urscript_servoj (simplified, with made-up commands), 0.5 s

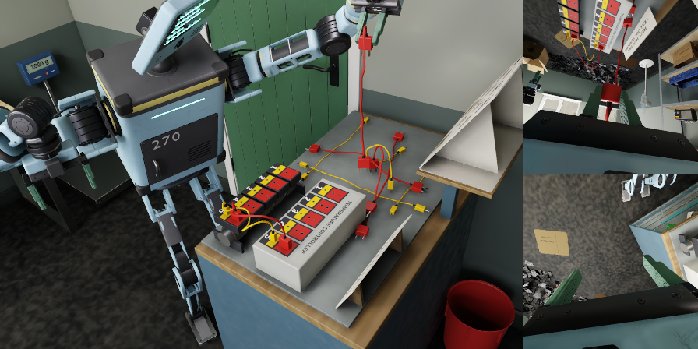R joints 138 77 -80 124 -63 115 -126, 321 -367 310, 0 0 -100, 0 100 0, 110. L joints 134 51 -54 58 110 -111 -34, 518 386 521, 33 -62 -71, 88 47 0, 31. Torso joints 449. Base. Camera 1303 -342 936, -71 36 -60, 52 85 -11
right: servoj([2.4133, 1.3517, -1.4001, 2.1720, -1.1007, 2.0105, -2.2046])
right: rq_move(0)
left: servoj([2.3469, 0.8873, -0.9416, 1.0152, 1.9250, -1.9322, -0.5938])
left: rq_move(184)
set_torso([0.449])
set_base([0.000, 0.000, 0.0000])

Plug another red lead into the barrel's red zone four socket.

left: servoj([2.2531, 0.8526, -0.9157, 1.0584, 1.9791, -1.9117, -0.6614])
left: rq_move(214)
set_base([0.000, 0.000, -0.0001])
